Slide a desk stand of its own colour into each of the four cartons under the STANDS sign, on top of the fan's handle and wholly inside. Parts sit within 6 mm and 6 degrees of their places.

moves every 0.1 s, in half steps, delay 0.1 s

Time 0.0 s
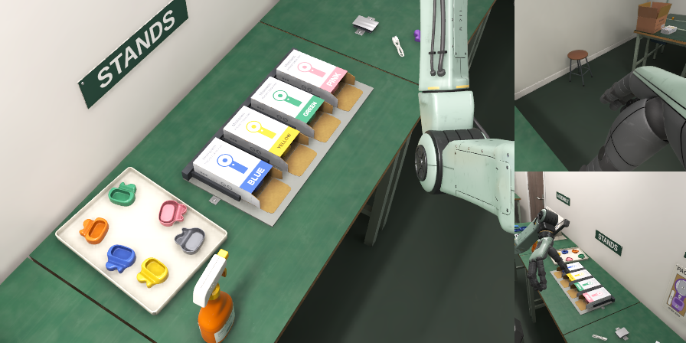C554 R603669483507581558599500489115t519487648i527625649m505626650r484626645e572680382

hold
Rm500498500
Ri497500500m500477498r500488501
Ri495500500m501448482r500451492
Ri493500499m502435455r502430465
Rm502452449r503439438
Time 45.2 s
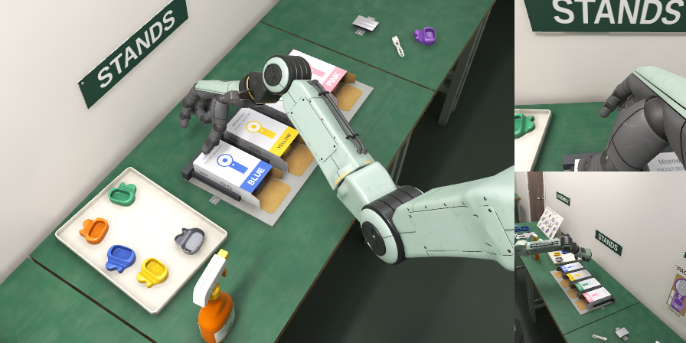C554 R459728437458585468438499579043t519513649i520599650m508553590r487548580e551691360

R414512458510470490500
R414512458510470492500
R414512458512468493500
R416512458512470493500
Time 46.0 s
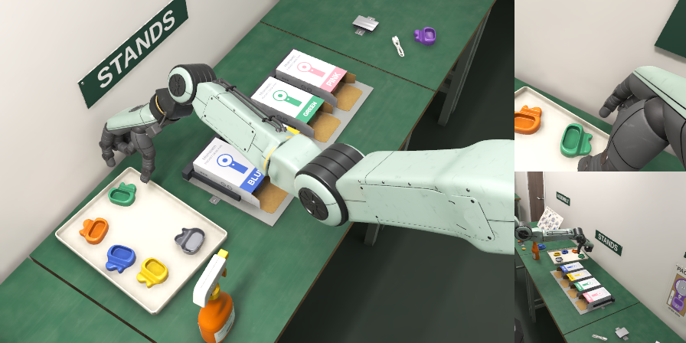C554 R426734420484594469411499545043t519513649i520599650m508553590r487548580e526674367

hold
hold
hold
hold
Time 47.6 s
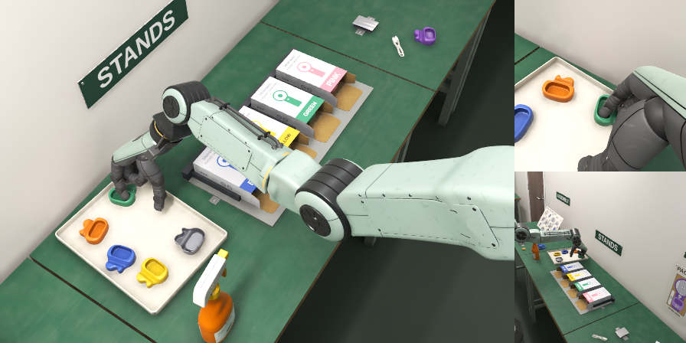C554 R434743407500593463410517541043t519513649i520599650m508553590r487548580e526677363

R520500491
R520502491
R516500493
R512498495
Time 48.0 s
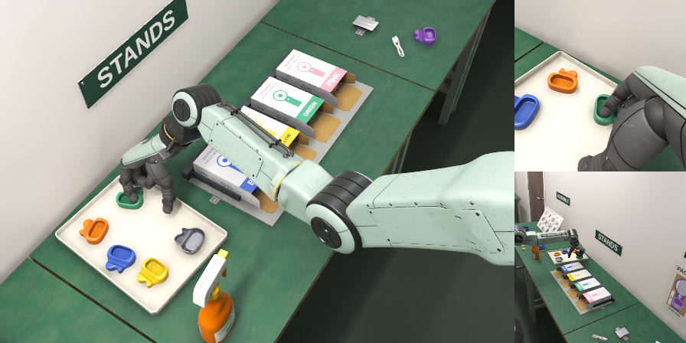C554 R439743406500593463410517541043t519513649i520599650m508553590r487548580e530682360

R506490498
R500482502
R492476510502500504500
R485472521504500508500
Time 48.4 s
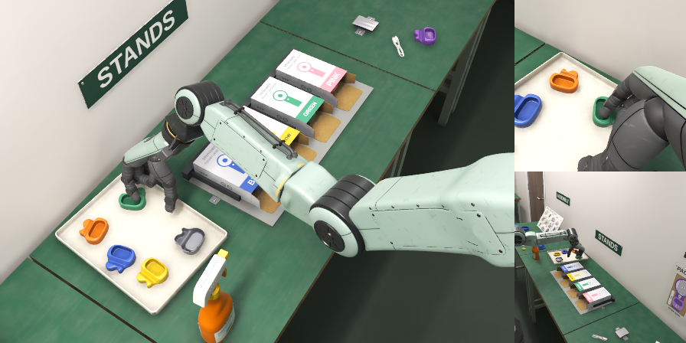C554 R440740406500593463410516541043t519513649i520599650m508553590r487548580e531683359

R474470537507500516500
R466474549509500520500
R472482541507500518500
R481490527505500512500
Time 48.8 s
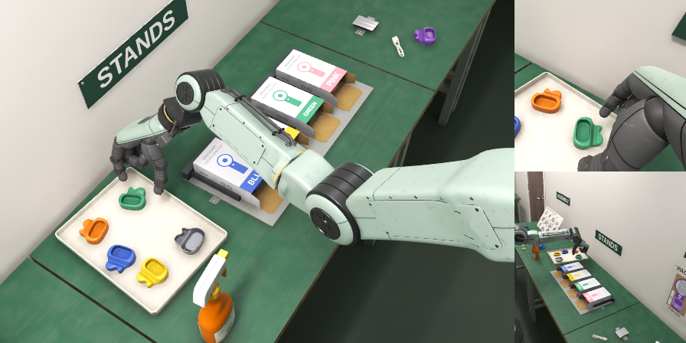C554 R433734414489594468409503542043t519513649i520599650m508553590r487548580e530680363

R489496514504502508500
hold
hold
hold
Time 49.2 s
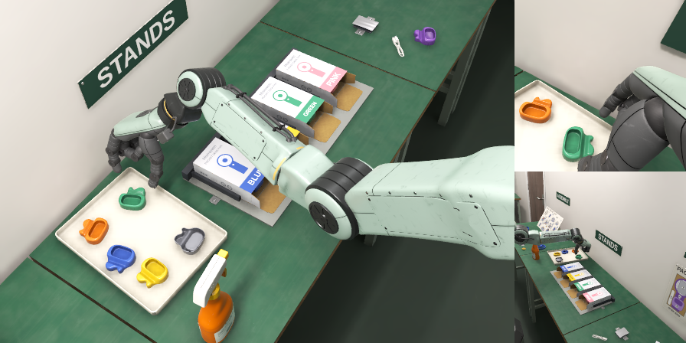C554 R431733417484594470409498542043t519513649i520599650m508553590r487548580e530679364

R498504496502494498500
R496508492504488498500
R493512488504484498500
R489516483504478498500
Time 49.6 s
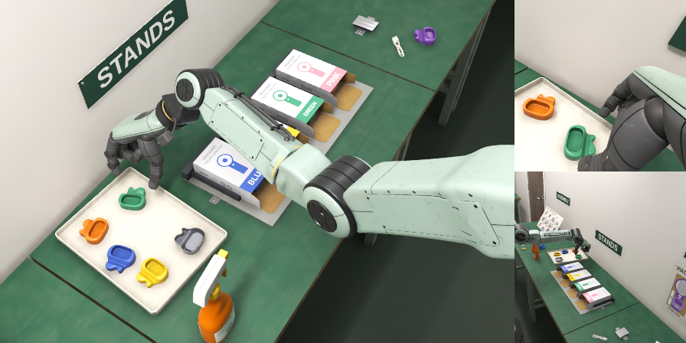C554 R431735416486595471407498537043t519513649i520599650m508553590r487548580e529678364

R487522481506474498500
R489528479508474496500
R491528484508478498500
R495528488504484498500
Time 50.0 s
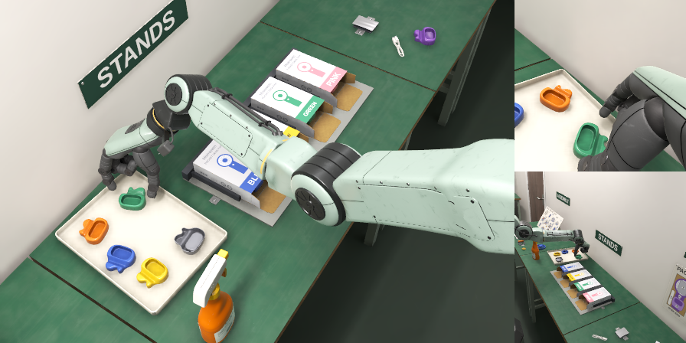C554 R428740412494596473402499518043t519513649i520599650m508553590r487548580e524673367

R496524492502490500500
R498520496
R500514500
R500510500
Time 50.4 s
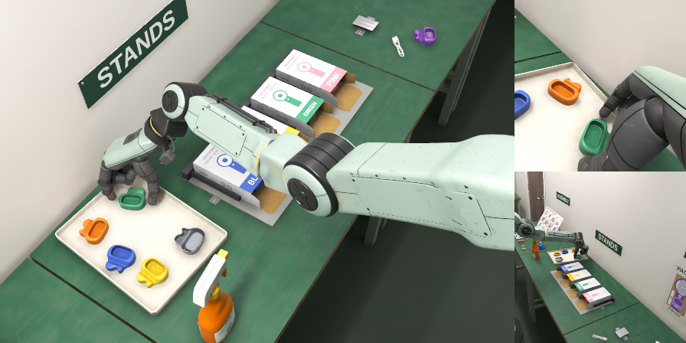C554 R428745410495597474401498512043t519513649i520599650m508553590r487548580e521670369

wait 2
Rt500504500i500499500
Rt500507500i500496500
hold
R500502500500500500500i500495500
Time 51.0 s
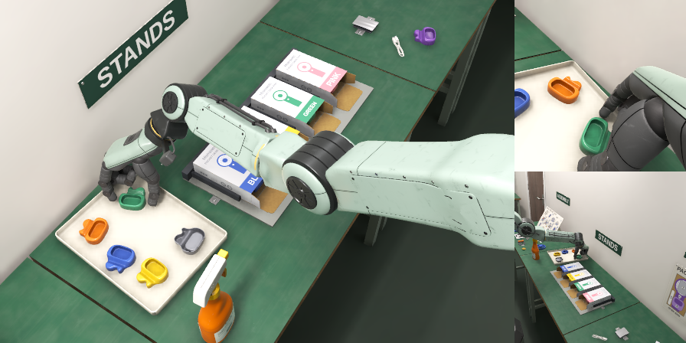C554 R428746411495597475401499512042t520514649i520598650m508553590r487548580e521669369

Ri500495500
Rt499504500i500495500
Ri500495500
Rt499505500i500494500
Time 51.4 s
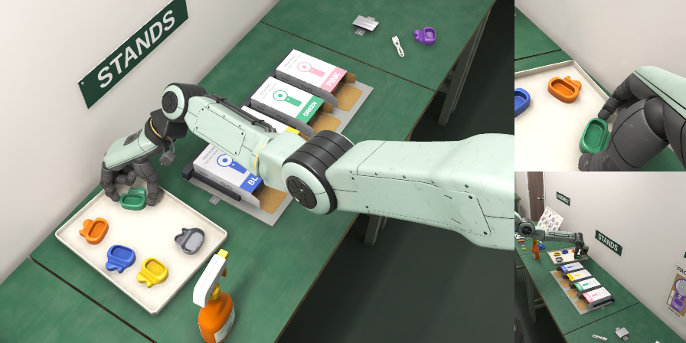C554 R428746411496597474401499512036t520517649i520592650m508553590r487548580e521669369

Rt500501500i500498500
Rt500507499i501494499m500500499r500500499
Rt500513498i501489498m500499496r500500496
Rt501517497i502485497
Rm500500496r500500496
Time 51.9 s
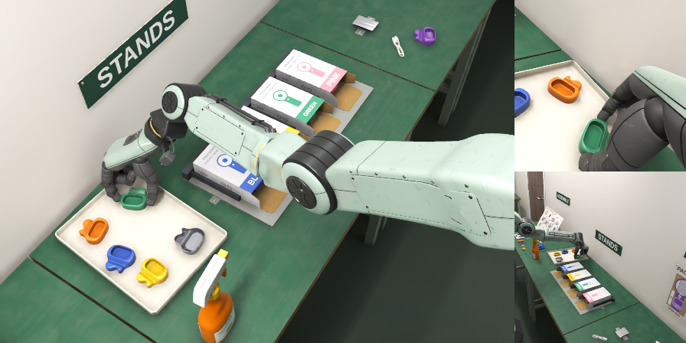C554 R428746411496597474401499512033t520518649i520589650m508552588r487548578e521669369

Rt500518497i502484497m500500496r500500497
Rt500517498m500500496r500500497
Rm500500496r500500497
Rm500500496r500501497
